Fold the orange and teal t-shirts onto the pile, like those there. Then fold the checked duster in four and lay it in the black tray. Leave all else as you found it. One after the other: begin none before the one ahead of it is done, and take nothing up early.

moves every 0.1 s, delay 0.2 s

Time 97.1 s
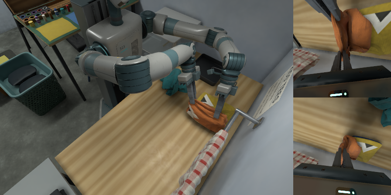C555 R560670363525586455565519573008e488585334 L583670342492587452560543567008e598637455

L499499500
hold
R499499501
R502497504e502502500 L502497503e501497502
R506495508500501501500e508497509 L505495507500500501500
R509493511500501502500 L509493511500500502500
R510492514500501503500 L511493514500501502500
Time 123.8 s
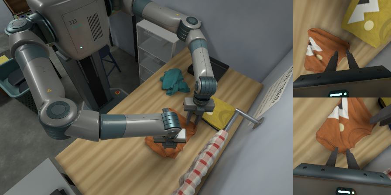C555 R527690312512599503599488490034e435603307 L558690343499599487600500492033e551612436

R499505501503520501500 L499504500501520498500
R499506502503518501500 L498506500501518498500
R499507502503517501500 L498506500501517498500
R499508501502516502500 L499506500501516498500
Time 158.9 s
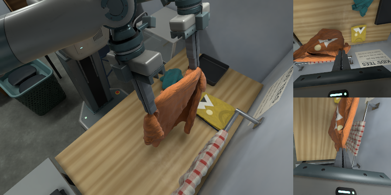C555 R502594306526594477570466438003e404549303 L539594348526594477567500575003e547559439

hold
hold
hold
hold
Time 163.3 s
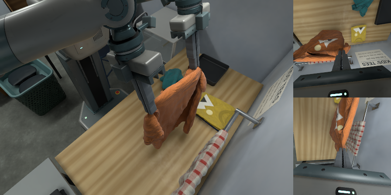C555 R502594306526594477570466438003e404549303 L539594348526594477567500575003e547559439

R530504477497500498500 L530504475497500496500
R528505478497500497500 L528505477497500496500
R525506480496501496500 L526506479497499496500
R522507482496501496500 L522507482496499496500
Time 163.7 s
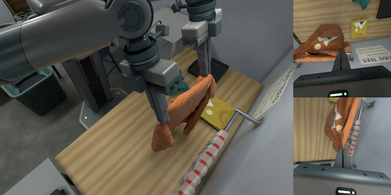C555 R512595299528593475570463438003e410551304 L549595340528593475567500574003e546561436

R519510484496500496500 L519510484496499496500e499508493
R516518486497500497500 L517518487497500496500
R513526488 L514526489
R510536492 L511536492
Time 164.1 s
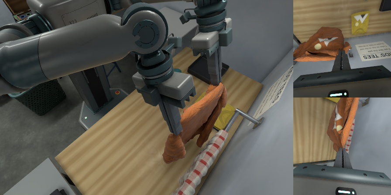C555 R519598292531591472568458440003e415554305 L556598334532590471566500575003e545563433

R506542495e507520495 L507542495
R498543502500500501500 L499543502500500501500
R489539509501500501500 L489539510501500502500
R477535520501500502500 L477535520502500502500e510518512
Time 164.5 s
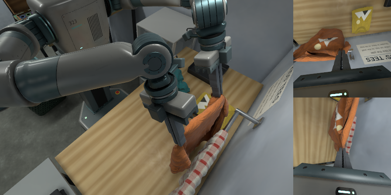C555 R523611289532590471567457440003e417560303 L560611330533590471567500574003e547570432

R467533528502500502500 L468533529502499502500
R459533535502500503500 L460532536502499503500
R455533539503500503500 L456533540503499503500
R455535539 L456535539503500503500
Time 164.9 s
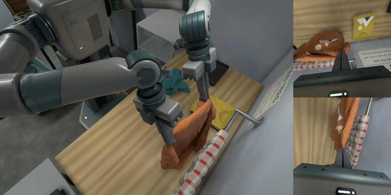C555 R516623296530591472568459439003e412564299 L552623337531591472567500575003e551577436

R457537537502500503500 L458537537503500503500e508519513
R459538535 L460539535e507519512
R461539533502500502500 L462539535502500502500
R462539533502500502500e489515494 L462540534502500502500
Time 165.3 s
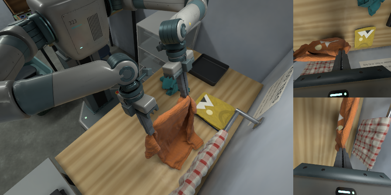C555 R501636309528592474569462439003e404569295 L538636350529592474567500574003e555583443

R463539532 L463539533
R464539532501500502500 L464539532502499502500
R464539531501500502500 L465539532
R466538530 L466539530
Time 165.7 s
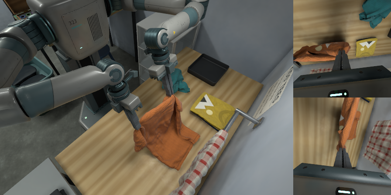C555 R488650320527593476570464438003e399574293 L525650361527593475567500574003e557590446

R467537529 L467538529501500501500
R468536527501500501500e499522497 L468536528
R469536526e501523498 L470535527e497524497
R471534525e503523499 L472534525
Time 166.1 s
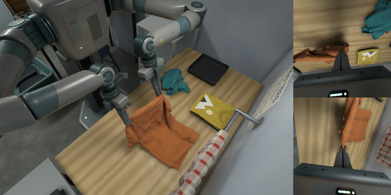C555 R477663330526594476570465438003e397581292 L514663371526594476567500575003e557600446

R473533524 L474533524
R475532522 L476532522
R477531521 L477531521
R479529519 L479530519
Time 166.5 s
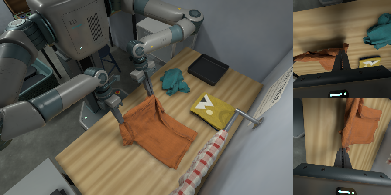C555 R467675339526594477570466438003e398589291 L504675380526594477567500574003e555608445

R480528518 L480528518
R481527516e505525503 L482527516
R482526515 L483526516
R484525514 L485526515
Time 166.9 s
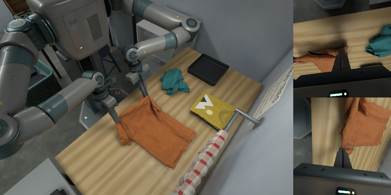C555 R460686345525594477570466438003e400600291 L497686386526594477567500574003e553618444

R486525512 L486525514e494521501
R487525512 L486525513e495519501
R488523511 L488522511
R491516508 L491516508
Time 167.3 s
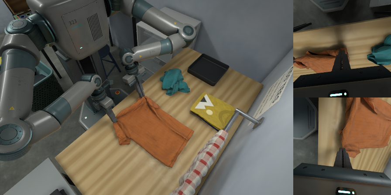C555 R455695349525594477570466438003e401608292 L492695391526594477567500574003e550627444

hold
hold
hold
hold
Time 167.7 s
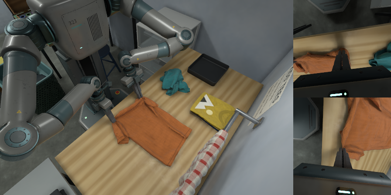C555 R453700352525594477570466438003e401615293 L489700393526594477567500574003e548632443

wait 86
R499500501500500500527 L500500502500500501527
hold
L499499502
hold
hold
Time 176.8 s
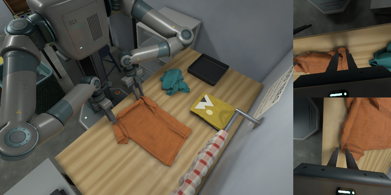C555 R452701352525594477570466438030e401615293 L490701393525594477567500574030e549631444

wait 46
L499500501
hold
hold
R499499502 L499499501
R495499505502501503500 L496496504501500501500
R491498509504501506500 L493493506503500503500
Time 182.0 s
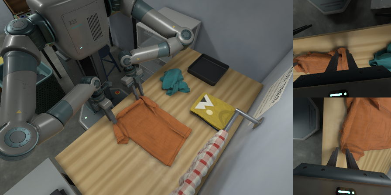C555 R452701352525594477570466438030e401615293 L489701393525594477567500574030e549632444

R489496511507500508500 L492489507505499506500
R490495511508499509504 L493486507506500507503
R494491507507495509500e498478495 L497481505507504506500
R498486503505490508506e500473496 L501476502507510505506
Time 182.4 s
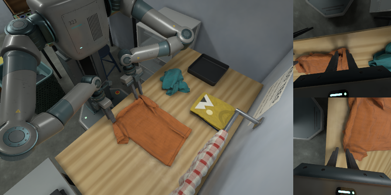C555 R450700354519597482572474436031e401614293 L487698395521596481566500575031e549631444

R502478499503485507500e500465495 L507470499507515504500
R504471497502482507500e500462496 L511467498507518504500
R506467495502480506500e498460497 L512468499507519503500
R507468495502480506500 L512472498506518503500
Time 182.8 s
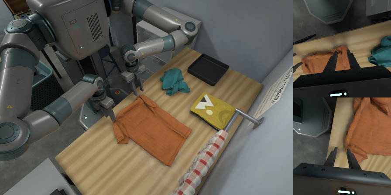C555 R449695355511599490582485444040e401606292 L488690395514598487575498566039e552623444

R508471493501480504500 L511477499506517503500
R508474492501481504500 L510481498505515503500
R508477492501483503500 L509485499504513502500
R508480492501485503500e496477500 L508488498503511502500
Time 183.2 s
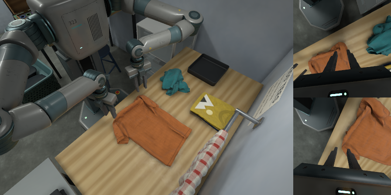C555 R452684353507600494593491465040e400593291 L492681394507599492588497548039e556611448

R508483493500487502500 L507491499502510502500
R507485494500488502500 L506494499502509501500
R505489496500492501500 L504496500502506501500
L502497500501503500500
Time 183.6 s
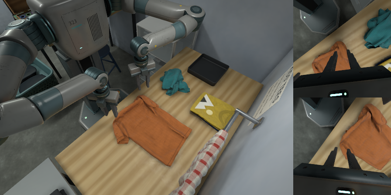C555 R455678350505600496598495482040e399585292 L495677393504600495593498536039e558606450

hold
hold
hold
hold
hold
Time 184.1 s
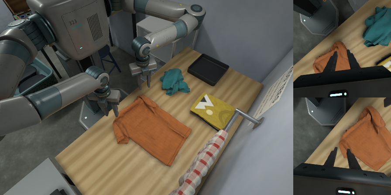C555 R456676349504600497599496488040e398582292 L496676393503600496595498532039e558605451

R500500500 L500500502
hold
hold
R500500501
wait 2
R504499497500501500500 L503500497500496501500
R508499493500502500500 L507499493499492501500
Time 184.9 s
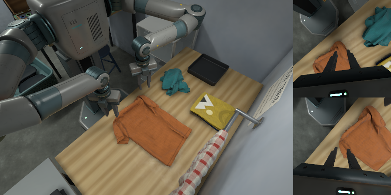C555 R456676348504600496599496488040e399583292 L496676393503600496595498532039e558605451

R512499490501503500500 L511499489499489501500
R514499490501504500500 L512499488499489501500
R515499489501504499500 L513499488499488502500
R515500489500504499500 L513499488499488502500
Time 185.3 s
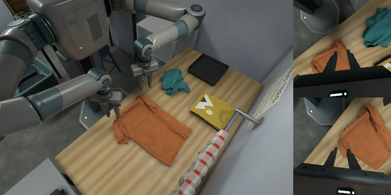C555 R458676346504600497599496486040e398583292 L498676391503600496592499539039e558605452

R515500488501504499500e501500500 L514499487499487502500
R516500488501505499500e502499500 L514499486499486501500
R518500487501505499500 L515499485499485501500
R519500486501505499500 L516499484498484502500
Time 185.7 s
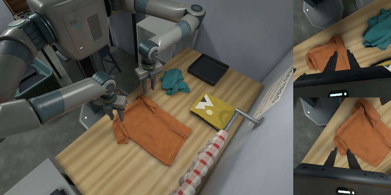C555 R463676342504600498598495481040e399583292 L503676387501600496586501552039e558606453

R520500485501505499500 L517499484498483502500
R520500484501506499500 L518499483498482502500
R521501484501506499500 L518499482498482502500e500499499
R523501483501506499500 L518499481498481502500
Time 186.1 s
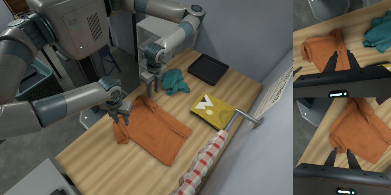C555 R470677337505600499597495475040e400583292 L508676381500600495574504567039e558607453

R524501482501507498500 L519499480498480502500
R525501482501507498500 L520499480498479503500
R525501482501507498500e512504503 L521499480498478503500
R525502482501507499500e515504504 L521499480498478503500
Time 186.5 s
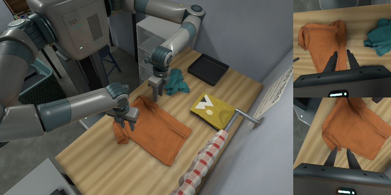C555 R478677331506600500594495467040e402585292 L515676374499600493557507582039e558606453

R526502482501508499500e515504504 L521499480498477503500
R526503481501508499500e514505504 L521500479498477503500
R526502481501507498500 L521500479499477503500
R526503482501506498500 L520501479499477503500
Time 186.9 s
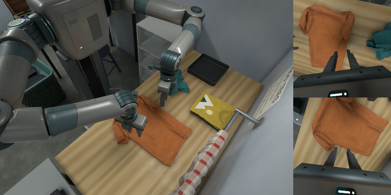C555 R487678324507600501591494459040e406586293 L522676367497599490533510594039e558608451

R526504483501506499500 L519503480499477503500
R525506483501506499500 L518505480499477503500
R524507483501506499500 L518508481500478504500
R524509484501505499500 L517509481500478504500
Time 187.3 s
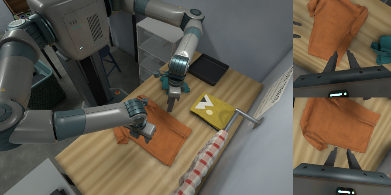C555 R496680317509600503587494452040e411588295 L529677359496599489505512599039e557609448

R523509485501505499500 L516510481500479503500
R522510486501505499500 L516511482500480503497
R521510487501505498500 L514512483499481503500e493507486
R520510488501505498497 L513513484499482503500
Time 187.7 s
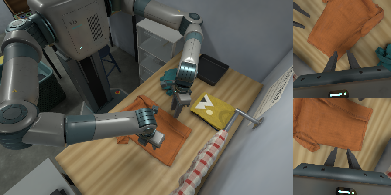C555 R504683311509600504584494446040e417592297 L536680352494599488478511597039e554612444

R519510489501505499500 L512512485499482502500
R518509490501504499500 L511512486500483502500
R517509490501504499500 L510512487500484502500
R515510491501504499500 L510512488500485503500
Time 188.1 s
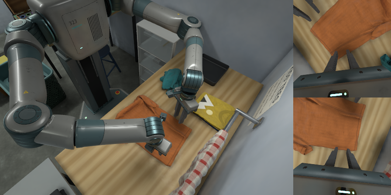C555 R512687306511599505580494441037e422596299 L540685346493599486457509590036e552615440

R514509492 L509512488499486502500
R514508493500503499500 L509511489499487502497
R513508493500503499500 L508510490499488502500
R512508493501503499500 L507509490500488502500
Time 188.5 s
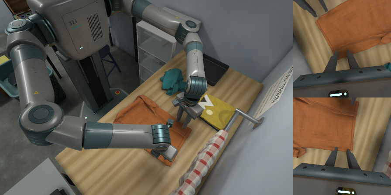C555 R517690303511599506578495437037e427600302 L544689341492599486441507580036e550617436

R511508493501503499500 L506510491500488502500
R510507494500503499500 L506509492500489501500
R507505497 L504506495
hold
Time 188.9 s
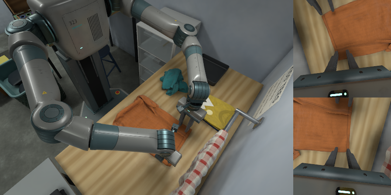C555 R522693300512599507576495435037e431603304 L547693337492598484429506570033e547620433

R500499500500500500500 L500499500500499500500
hold
hold
hold
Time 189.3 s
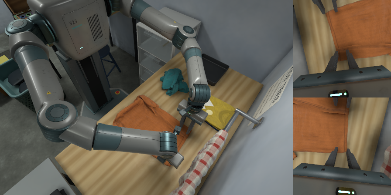C555 R524695299513599507574495433037e433605305 L548695336493598484425505566033e546621432

hold
hold
R499498502
L499498501
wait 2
R500506499498501499500 L499506500
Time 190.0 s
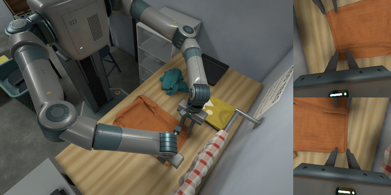C555 R524695299513599507574495433037e433605306 L548695335492598484425505566033e546621431

R500513498497501499500 L498513500501500499500
R500520498495501499500 L497519500501500498500e493507491
R500520498495501499500 L497518500502500498500
R499514499 L498513500
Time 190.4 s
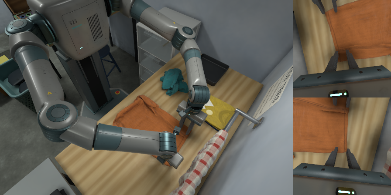C555 R524698298514599505574493433037e433606306 L548697335493599485425505566033e545622431

hold
R499501500 L499501501
R499499501500500499497
R499499501500500499496
